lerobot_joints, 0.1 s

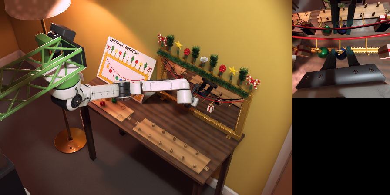R joints -5 59 65 66 -11 -76 116, 1001 -256 148, 69 12 -71, 17 -99 0, 34. Torso joints 430. Base. Camera -277 -994 1545, 55 48 -69, 66 -76 0
{"j1.pos": -4.7, "j2.pos": 58.7, "j3.pos": 65.0, "j4.pos": 66.4, "j5.pos": -11.4, "j6.pos": -76.2, "j7.pos": 115.6, "grip.pos": 36, "t1.pos": 429.7, "forward.pos": 0.0, "left.pos": 0.0, "turn_left.pos": 0.0}

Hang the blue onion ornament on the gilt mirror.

{"j1.pos": -4.4, "j2.pos": 58.7, "j3.pos": 64.9, "j4.pos": 65.4, "j5.pos": -11.3, "j6.pos": -75.3, "j7.pos": 115.7, "grip.pos": 29, "t1.pos": 429.7, "forward.pos": 0.0, "left.pos": 0.0, "turn_left.pos": 0.0}
